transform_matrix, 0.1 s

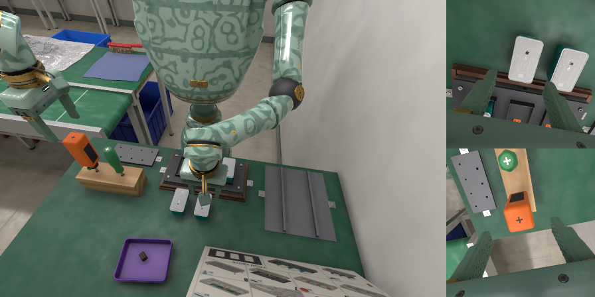R 379 -312 272, 1 -1 -100, 99 -11 1, 75. L 458 41 111, -2 0 -100, -14 -99 0, 60. Base. Camera 736 70 636, -64 3 -76, -2 100 5
right matrix: 0.110 0.994 0.006 0.379 0.994 -0.110 -0.005 -0.312 -0.004 0.007 -1.000 0.272; gripper: 0.075
left matrix: 0.990 -0.136 -0.021 0.458 -0.136 -0.991 -0.002 0.041 -0.021 0.005 -1.000 0.111; gripper: 0.060
base: 0.000 0.000 0.000

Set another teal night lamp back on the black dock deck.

right matrix: 0.110 0.994 0.005 0.378 0.994 -0.110 -0.006 -0.311 -0.005 0.006 -1.000 0.272
left matrix: 0.991 -0.137 -0.009 0.466 -0.137 -0.991 -0.007 0.036 -0.008 0.008 -1.000 0.090
